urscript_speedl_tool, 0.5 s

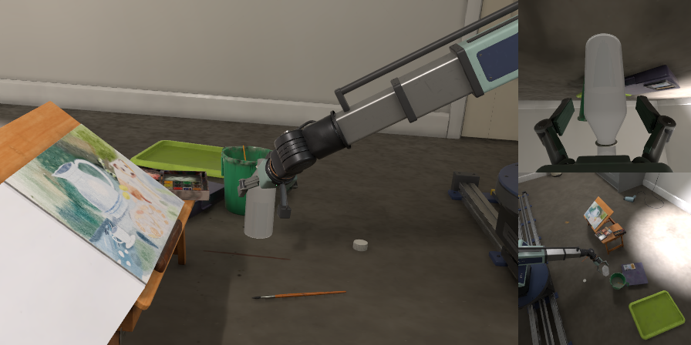R 42 504 1469, -24 64 73, -95 0 -32, 96. Base. Camera 614, 2 30 95, 100 -7 0

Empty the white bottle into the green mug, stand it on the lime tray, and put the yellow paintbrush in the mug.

speedl(in_tool([-0.001, 0.001, 0.027, 0.00, 0.00, 0.00]), a=5)
rq_move(0)
set_base([0.000, 0.000, 0.000])
